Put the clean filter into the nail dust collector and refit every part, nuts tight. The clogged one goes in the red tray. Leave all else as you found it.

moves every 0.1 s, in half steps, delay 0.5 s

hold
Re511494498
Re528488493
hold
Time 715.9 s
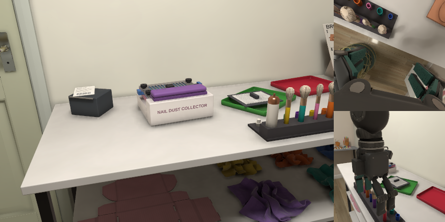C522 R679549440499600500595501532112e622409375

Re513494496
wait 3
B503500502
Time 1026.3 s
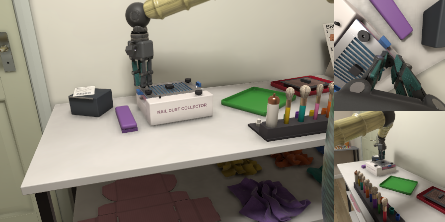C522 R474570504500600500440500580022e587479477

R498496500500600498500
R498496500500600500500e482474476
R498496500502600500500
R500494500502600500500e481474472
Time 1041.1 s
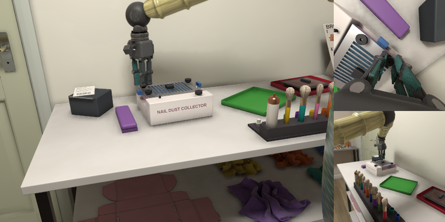C522 R474569504500600500449500586022e587478477

R498500498500600500500
R500500498500600500500
R500500498500600500500e478474474
R498500498500600500500
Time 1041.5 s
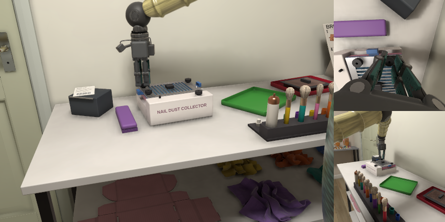C522 R474569504500600500532500595022e583472472

R498500498500600500500
R498500498500600500500e475478471
R498500498500600498500
R500500500500600500500
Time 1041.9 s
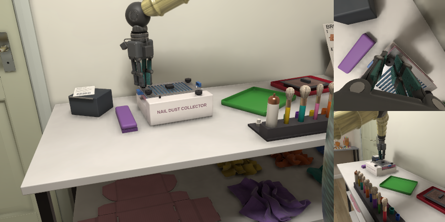C522 R474569504500600500584500554022e580467467

R498500498500598500500e474480465
R498500498500598498500
R498500500500592498500e472486465
R498500500502580500500
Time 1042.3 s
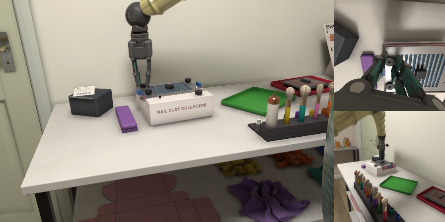C522 R474570504500600500598500480022e574461460

R500500500502554500500
R500500500500522500500
hold
hold
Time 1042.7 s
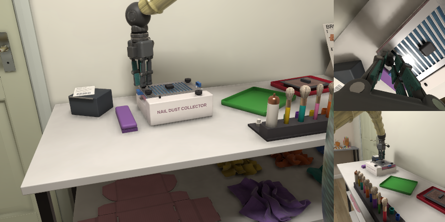C522 R474570504500600500551500414022e568458453

R498500500500500500510
hold
hold
hold
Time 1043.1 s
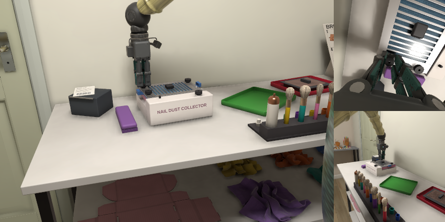C522 R474570504500600500529500404022e566456450

R502498498500492500500
R500498498500466500500
R500498500500438500500e522508526
R500498500500418500500
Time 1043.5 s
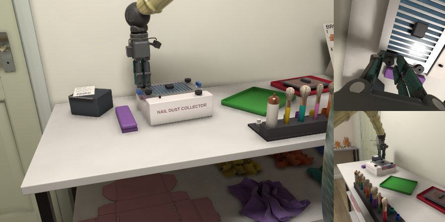C522 R474570504500600500529500404032e566457450

R502498500500404500500e530518538
R500498500500400500500
R500498502500400500500e530522538
R500500500500398500500
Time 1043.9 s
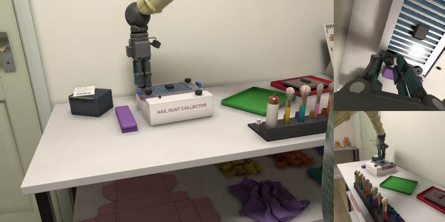C522 R474570503500600500546500411032e568457452

R500500500500398500500e526526535
R500500498500400500500
R500500500500400500500
R500498500500398500500e521528530
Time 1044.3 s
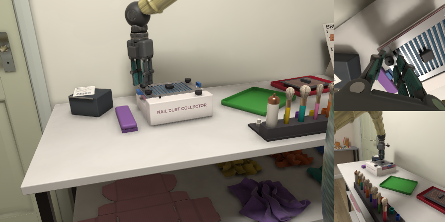C522 R474569504500600500596500473032e574461460

R500500498500398500500
R500500500500400500500e520530526
R500500500500400500500
R500500500500398500500
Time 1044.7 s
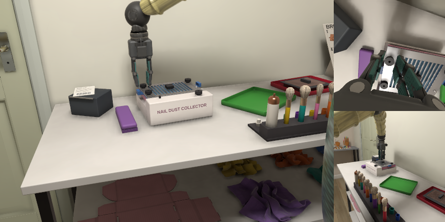C522 R474569504500600500592500539032e579466467

R500500498500398500500e515528521
R500500500500398500500
R500500500500398500500e511528518
R500500500500400500500
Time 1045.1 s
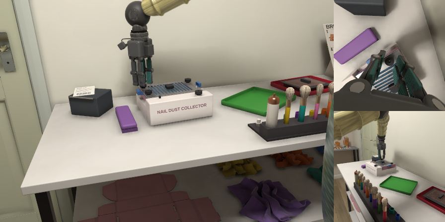C522 R474569504500600500529500596032e584473473

R500500500500400500500e511526516
R500500498500398500500
R500500498500398500500e510526514
R500500500500398500500
